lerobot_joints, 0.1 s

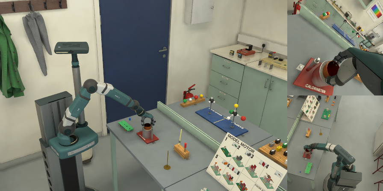R joints -69 27 103 14 0, 262 561 110, 0 0 -100, 36 93 0, 49, tips 15 13 124, 24 78 125, 6 78 125. Torso joints 584. Base. Camera 1580 -633 1281, -67 59 -46, 65 76 1
{"j1.pos": -68.7, "j2.pos": 26.5, "j3.pos": 102.7, "j4.pos": 13.9, "j5.pos": 0.0, "grip.pos": 51, "thumb_x.pos": 15.4, "thumb_y.pos": 13.2, "thumb_z.pos": 124.1, "index_x.pos": 23.7, "index_y.pos": 77.7, "index_z.pos": 125.3, "middle_x.pos": 6.4, "middle_y.pos": 77.6, "middle_z.pos": 125.0, "t1.pos": 583.7, "forward.pos": 0.0, "left.pos": 0.0, "turn_left.pos": 0.0}

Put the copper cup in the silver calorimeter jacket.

{"j1.pos": -68.7, "j2.pos": 27.1, "j3.pos": 103.0, "j4.pos": 13.1, "j5.pos": 0.0, "grip.pos": 36, "thumb_x.pos": 16.3, "thumb_y.pos": 26.4, "thumb_z.pos": 122.5, "index_x.pos": 23.0, "index_y.pos": 70.2, "index_z.pos": 124.5, "middle_x.pos": 6.3, "middle_y.pos": 70.2, "middle_z.pos": 123.4, "t1.pos": 583.8, "forward.pos": 0.0, "left.pos": 0.0, "turn_left.pos": 0.0}
